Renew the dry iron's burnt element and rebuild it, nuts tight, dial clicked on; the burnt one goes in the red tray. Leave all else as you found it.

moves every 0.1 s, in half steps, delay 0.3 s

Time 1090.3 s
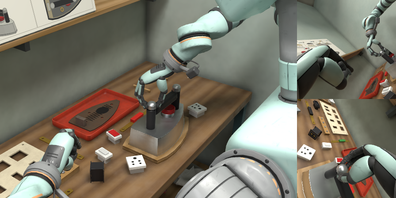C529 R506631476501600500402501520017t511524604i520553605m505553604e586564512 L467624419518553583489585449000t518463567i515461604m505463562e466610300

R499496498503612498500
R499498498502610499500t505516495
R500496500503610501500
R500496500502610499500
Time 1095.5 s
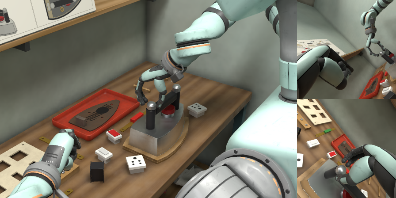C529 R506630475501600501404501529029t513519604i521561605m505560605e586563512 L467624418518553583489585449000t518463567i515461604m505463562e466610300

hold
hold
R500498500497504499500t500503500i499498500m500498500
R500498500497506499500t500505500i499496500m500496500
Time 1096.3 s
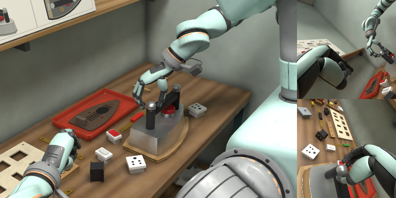C529 R506632476500600499400500493024t513521604i520558605m505558605e590564512 L467624418518553583489585449000t518463567i515461604m505463562e466610300

R502498499502572499500i500496500
R502498499502596499500t501506499i500500499m500500499
R501496497502608499500t501513497i499497498m500497498
R501496497502610499500t502519495i499495498m500494497
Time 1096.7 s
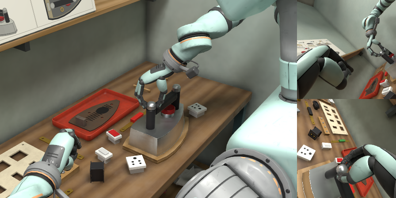C529 R506632476501600499402501520020t512521605i520554606m505553606e585563511 L467624419518553583489585449000t518463567i515461604m505463562e466610300

R500496500503610501500t502516495
R500498500503610501500t503516495i499494498m500493497
R500498500502610499500
R500496500501610497500i499494498
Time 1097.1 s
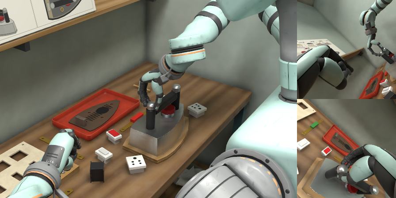C529 R506632476500600499447501585017t511524604i520553605m505553605e565559505 L467624418518553583489585449000t518463567i515461604m505463562e466610300

R502496499501610497500
R502498499502610499500
R502498499502610499500
R502496499500610500500
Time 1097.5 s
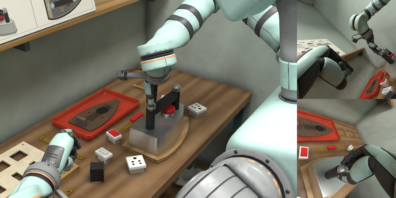C529 R506632476500600499527501596016t511524604i520553604m506553605e550560497 L467624418518553583489585449000t518463567i515461604m505463562e466610300

R503496501500610500500t505515496m499492497
R503498501500610500500
R500498500498610501500e514570534
R503498501498610501500
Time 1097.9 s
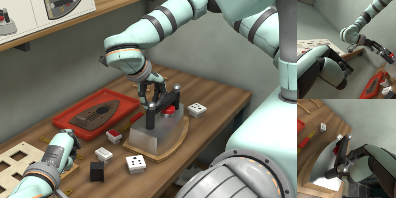C529 R506632476500600500589500545016t511525604i520554605m506554605e546568497 L467624418518553583489585449000t518463567i515461604m505463562e466610300

R503498501497610499500t502513496i499491498
R503498501497610499500
R503498501498610501500
R503498501500610500500e562596527
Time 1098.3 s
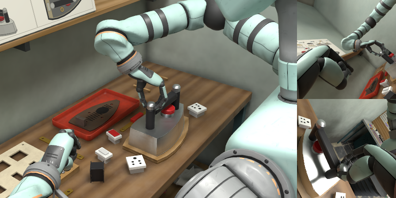C529 R505632476500600501593500465016t513526604i520555605m505554605e552584505 L467624418518553583489585449000t518463567i515461604m505463562e466610300

R503498501498610501500
R503498501498610501500
R503498501498612501500
R503498501498604501500
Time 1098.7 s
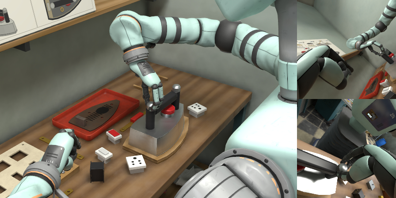C529 R505632476500600501537501407015t514526604i521554605m505553605e565604512 L467624418518553583489585449000t518463567i515461604m505463562e466610300

R502496499498564501500
R502496499498522501500
Rt501515495m500494497
hold
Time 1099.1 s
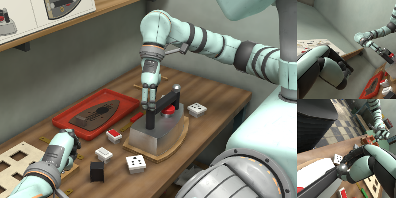C529 R506632476500600500459500409015t513525604i521554605m505552605e578615513 L468624418518553583489585449000t518463567i515461604m505463562e466610300

R502496499500496500500t500511497i498494498m500496498
R502494499500484500500t500504499i499498499m500499499
R502492499500466500500t500499500i500501500m500501500
R502490499500432500500t500499500m500501500
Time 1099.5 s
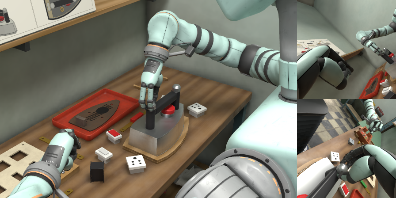C529 R506632476500600500458500409015t513525604i521554605m504552605e578615513 L467624419518553583489585449000t518463567i515461604m505463562e466610300

R503486498500402500500t500498500i500501500m500502500e432440493
R501488497500392500500t500498500i500502500m500502500
R501494497501390502500t500495500i500505500m500504500
R502496499501388502500t499495500m501505500
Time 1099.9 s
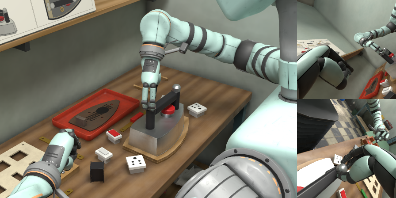C529 R506631476500600500496500400019t514524605i521556605m504555605e569607512 L467624419518553583489585449000t518463567i515461604m505463562e466610300

R504496500500388500500t499497500i499503500
R503496498500388500500
R502496499501388502500i499500500
R503496501503388501500
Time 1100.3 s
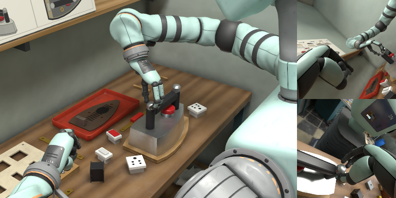C529 R505630476500600499572500430028t513519605i521560605m505559605e555588507 L467624418518553583489585449000t518463567i515461604m505463562e466610300

R503498501503388501500
R503498501501386502500
R504498500501386502500e499454479
R504496500501388502500
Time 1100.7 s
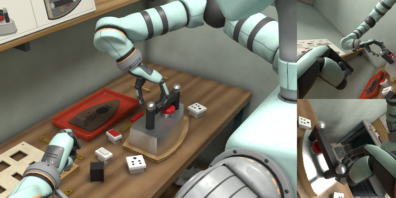C529 R505630476500600499600500507029t513519605i520561605m505560605e546570498 L467624418518553583489585449000t518463567i515461604m505463562e466610300

R503496501500390500500
R503498501500390500500
R503498501498388501500
R503496501498390501500e559490534
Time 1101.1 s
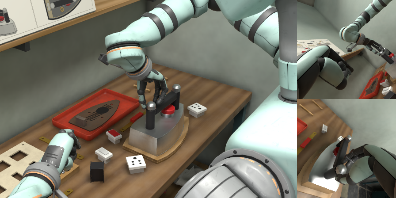C529 R505630476500600500560500580029t513519605i520560605m505560605e549560495 L467624418518553583489585449000t518463567i515461604m505463562e466610300

R504496500498390501500
R503498501498390501500
R503498501498390501500
R503498501498390501500
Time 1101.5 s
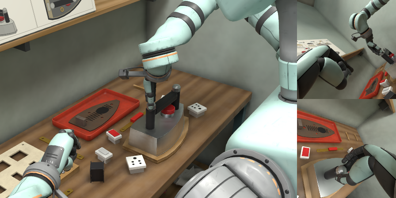C529 R505630476501600500479500598029t513519605i520560605m505560605e561557502 L467624418518552583489585449000t518463567i515461604m505463562e466610300

R503498501498390501500
R504504502497390502500
R502508503497398502500
R499504503498438504500
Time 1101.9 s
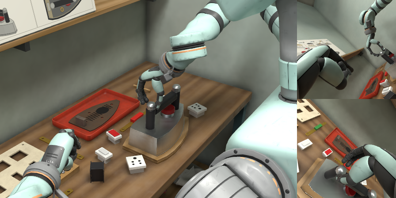C529 R506630475502600501413501549029t513519605i520560605m505560605e582561511 L467624418518553583489585449000t518463567i515461604m505463562e466610300

R499498503497480502500
R500498500
hold
Rt500503500i500497500m500498500
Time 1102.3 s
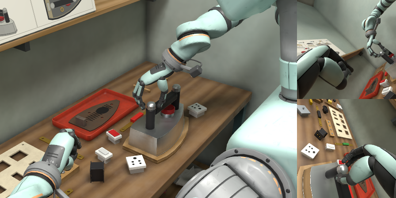C529 R506632476500600501400500491029t513519605i520560605m505560605e591565513 L467624419518553583489585449000t518463567i515461604m505463562e466610300

Rt500505500i500495500m500496500
R503498501500504500500t500505500i500495500m500496500
R503496501500508500500t500500499i500495500m500496500
R500496500500514500500t500499500i500495500m500496500
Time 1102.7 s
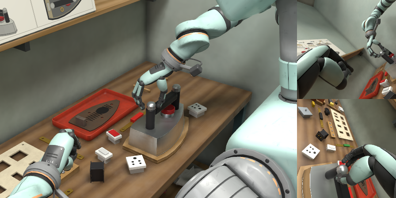C529 R505632476500600500400500491027t513520605i520559605m505559605e590565513 L467624418518553583489585449000t518463567i515461604m505463562e466610300

R500498500500528500500m500496500
R502498499500544500500t500504500i500499500m500499500
R503498498500572500500t501511498i499497499m500498499e450486489
R502498499500596500500t501514497i499495498m500497498
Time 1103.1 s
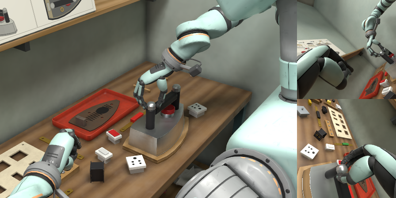C529 R505632476500600500400500500021t513520604i520553606m505555605e589565512 L467624418518553583489585449000t518463567i515461604m505463562e466610300

R502496499502608499500i499494498m500495498
R500496500502610499500t502513496i499493498m500495498
R500496500502610499500t502514496
R502496499502610499500t503516495i499492497m499493497
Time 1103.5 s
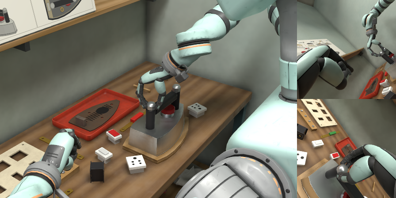C529 R506632476500600498417501556017t512524604i520553605m505554605e575561509 L467624418518553583489585449000t518463567i515461604m505463562e466610300

R502496499503610498500
R500496500503610498500
R502496499502610499500
R502496499500610500500
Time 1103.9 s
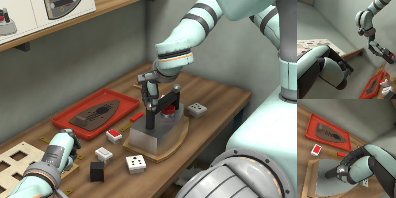C529 R506632476500600499485501599016t511524604i520552605m505553604e556559500 L467624418518553583489585449000t518463567i515461604m505463562e466610300

R502496499499610498500
R502496499499610498500
R500496500500610500500e493552516
R500496500500610500500
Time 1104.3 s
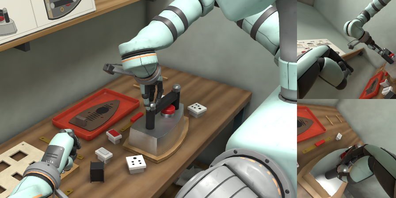C529 R506632476500600500564500577015t511525604i521552605m504553604e547564496 L467624418518553583489585449000t518463567i515461604m505463562e466610300

R502498499500610500500
R502498499498608501500t504514496i498490497m501491497
R500496500498610501500
R501496502498610501500e548594538
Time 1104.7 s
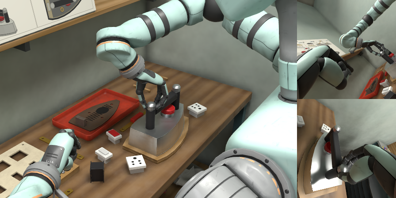C529 R505632476500600501600500505015t512526604i521553605m504554605e547576501 L467624418518553583489585449000t518463567i515461604m505463562e466610300

R501498502498610501500
R501498502498610501500
R503498501498610501500
R503498501498610501500e566588511
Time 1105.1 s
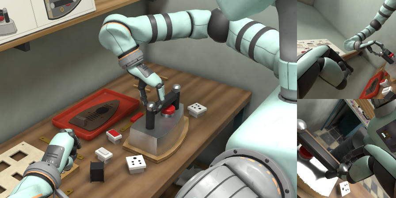C529 R505632476500600501571500430015t513526604i521553605m505554605e558595509 L467624418518553583489585449000t518463567i515461604m505463562e466610300

R501498502498610501500
R501496502498602501500
R503496501498564501500
hold
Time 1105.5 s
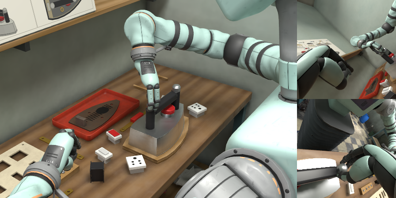C529 R505632476500600500496500400015t514525604i521553605m506553605e572614512 L467624418518553583489585449000t518463567i515461604m505463562e466610300

hold
R500496500500500500500t501510497i497492498m499495498
hold
R502496499500498500500t500509497i498493498m500496498
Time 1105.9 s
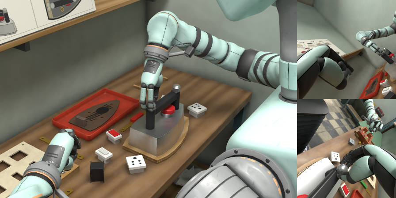C529 R506632476500600500458500409015t514525604i521553605m506553605e577618512 L467624418518553583489585449000t518463567i515461604m505463562e466610300

R500494500500484500500t500503499i500497499m501499499
R500492500501464502500t500499500i501500500m501501500
R502490499501432502500i501501500m500502500e458458501
R502488499500402500500t499498500i500501499m500502500e437434497
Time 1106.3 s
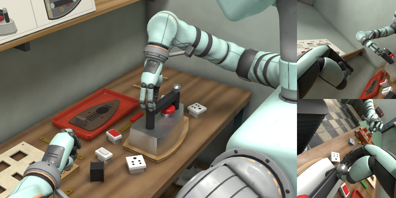C529 R506632476501600500460500408016t514524604i520553606m505553605e576617512 L467624418518553583489585449000t518463567i515461604m505463562e466610300

R502490499500390500500t499498500i500502499m500502500e428416491
R502492499500388500500t499495500i500506499m500505500e428408484
R502494499501386502500t499496500i499506500
R502496499499386503500i499504500
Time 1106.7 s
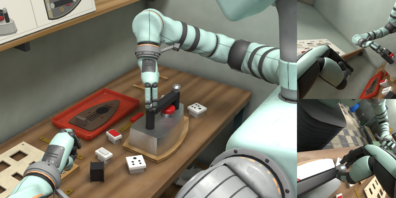C529 R505631476500600500517500401021t514522604i522556606m505555605e565604511 L467624419518553583489585449000t518463567i515461604m505463562e466610300

R503496498500386500500i499501500
R503496498501386502500i499499500
R503496501501386502500
R503498501501386502500
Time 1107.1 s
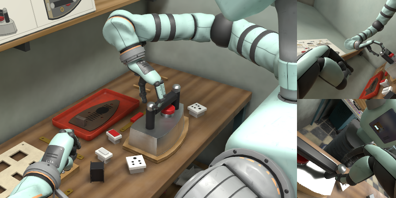C529 R505630476500600499586500448029t513519604i521561605m505560605e551583505 L467624418518553583489585449000t518463567i515461604m505463562e466610300

R503498498501386502500
R504498500501384502500e499454479
R503496501501386502500
R503496501500388500500
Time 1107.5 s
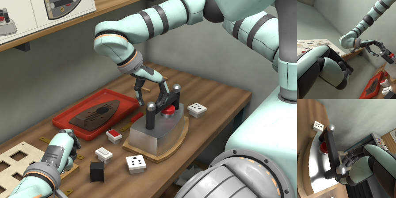C529 R505630476500600499595500531029t513518604i520560605m505560605e546567497 L467624418518553583489585449000t518463567i515461604m505463562e466610300

R503498501500388500500
R502498499498388501500e549482526
R503498498498388501500
R503498501499388503500
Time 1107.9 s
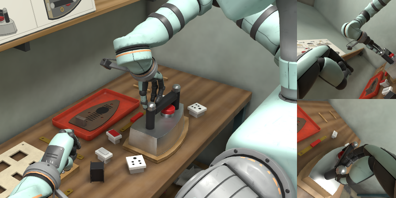C529 R505630476501600500537500593029t513518604i520560605m505560605e551558497 L467624418518553583489585449000t518463567i515461604m505463562e466610300

R503502501499388503500
R504508500498396501500
R504506500498436501500
R504500502498478501500
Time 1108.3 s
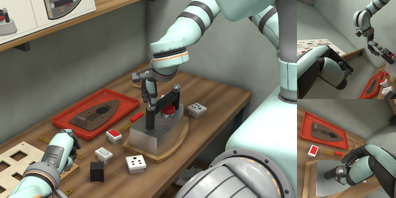C529 R505631476500600500454500589029t513518604i520560605m505560605e567558505 L467624418518553583489585449000t518463567i515461604m505463562e466610300

hold
R500498500
Rt500503500i500498500m500498500
R503496501501504502500t500505500i500496500m500496500
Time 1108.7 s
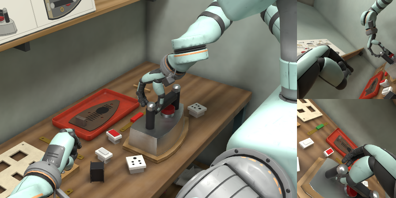C529 R506632476500600500423500563029t513518604i520560605m505560605e575560509 L467624419518553583489585449000t518463567i515461604m505463562e466610300

R503496501501506502500i500496500m500496500
R503496501500508500500t500504500i500496500m500496500
R501496502500514500500t500499500i500496500m500496500
R500498500500528500500i500496500m500496500
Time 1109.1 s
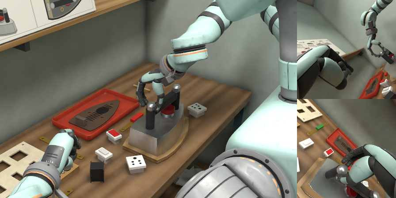C529 R506632476500600500424500565024t513521604i520558605m505558605e574560509 L467624418518553583489585449000t518463567i515461604m505463562e466610300

R502498499500544500500t500505499i500499500m500499500
R502498499500572500500t501511498i499498499m500498499
R500498500500598500500t501517495i499496498m500496497
R500496500500608500500t502517495i499495498m500495497
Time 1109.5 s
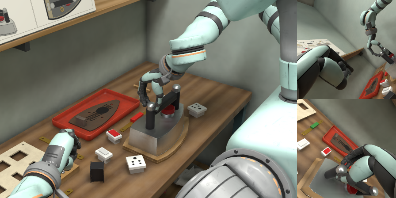C529 R506632476500600500436500576021t513520605i520553605m505553605e569559506 L467624418518553583489585449000t518463567i515461604m505463562e466610300

R502496499502610499500t502517495i499494499m499494498
R503496501502612499500m499493498
R501496502500612500500t503515496e455534486
R503498501500612500500i500494498m500492497
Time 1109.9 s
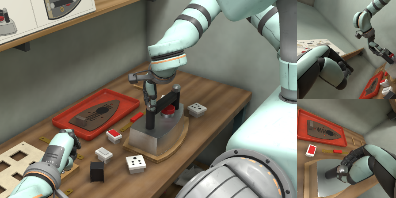C529 R506632476500600499502501600017t511524604i519553604m506554604e553559498 L467624418518553583489585449000t518463567i515461604m505463562e466610300

R503498501500610500500t504515496
R503498501500610500500
R501498502500610500500
R501498502498612501500
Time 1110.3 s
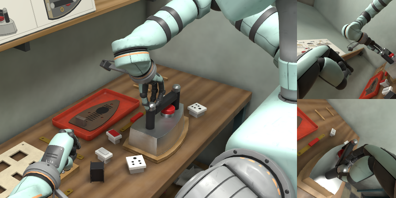C529 R506632476500600500577500564016t511525604i520552605m505554605e546566497 L467624418518553583489585449000t518463567i515461604m505463562e466610300

R501498502498612501500e527582540
R501498502500610500500
R501498502500610500500i498492497
R503498501498612501500
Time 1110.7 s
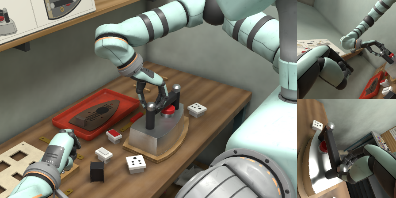C529 R505632476499600500599501486016t512526604i521553605m505555605e549580503 L467624418518553583489585449000t518463567i515461604m505463562e466610300

R504498502498612501500
R503498501498612501500e565598516
R502498499498612501500
R500498500500612500500
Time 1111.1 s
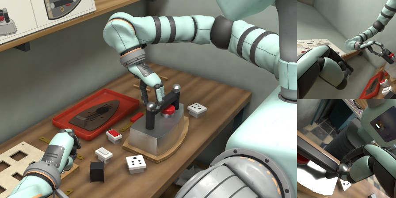C529 R506632476500600500556500417015t512526604i521554605m505554605e561600510 L467624418518553583489585449000t518463567i515461604m505463562e466610300

R500498500499604498500t506513496e553572495
R500496500497566499500
R503496501498524501500
Rt510513496i497491497m500495498
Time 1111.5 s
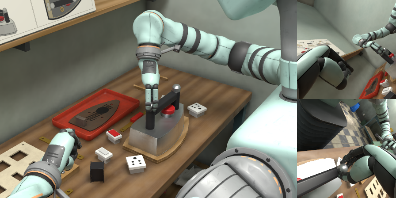C529 R506632476500600501476501403015t509526604i521554605m505553605e575618511 L467624418518553583489585449000t518463567i515461604m505463562e466610300

hold
R504496500500496500500t508510497i498493498m500496498
R504494500500484500500t503503499i500497499m500499499
R504492500502466499500t500499500i501500500m500501500
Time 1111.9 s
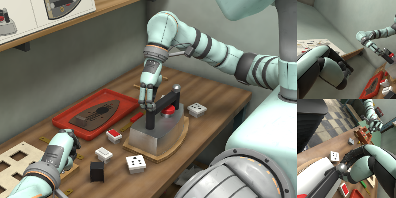C529 R505632476500600499458499409013t509527604i521554605m505551604e576621511 L467624418518553583489585449000t518463567i515461604m505463562e466610300

R504488500502436499500i500501500m500501500
R504486500500410500500t499498500i500501500m500502500
R503488498500398500500t499497500i500502500m500502500
R502494499501398502500t500494500i500504500m500504500
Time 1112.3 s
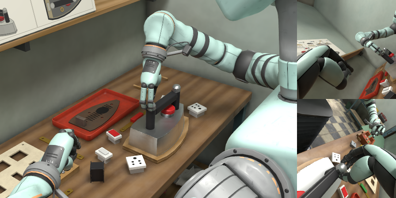C529 R505632476500600500476500403016t509526604i521556605m505553604e572615511 L467624419518553583489585449000t518463567i515461604m505463562e466610300

R503496501501398502500t502495500i499505500m500506500
R503496501500398500500t503496500i499502500m501506500
R502496499500398500500t503498501m500503501
R502496499501398502500t503499501
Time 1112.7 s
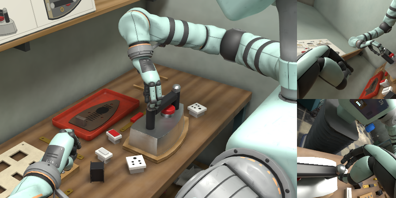C529 R505630476500600500549500413023t508522604i521559605m505557605e559596510 L467624418518553583489585449000t518463567i515461604m505463562e466610300

R503502498501396502500
R503508498501402502500m500499500
R503506501500440500500
R503500501500480500500
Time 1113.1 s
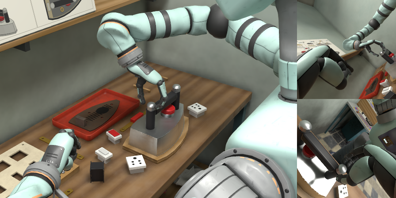C529 R505630476500600499596500472029t512519605i520560605m505561605e549578502 L467624418518553583489585449000t518463567i515461604m505463562e466610300

hold
hold
R505496497t500504500i500497500m500497500
R507496496501504502500t500506500i500495500m500495500
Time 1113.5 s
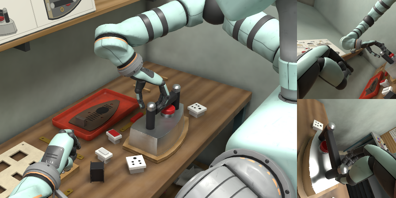C529 R505632476500600499600500509029t513519605i520560605m505560605e547573499 L467624418518553583489585449000t518463567i515461604m505463562e466610300

R505496497501510502500t500506500m500495500e500514504
R504498500500514500500t500506500i500495500m500495500
R503498501499526498500t500502500i499500500m500499500
R503498501500544500500t501508498i499498500m500498499
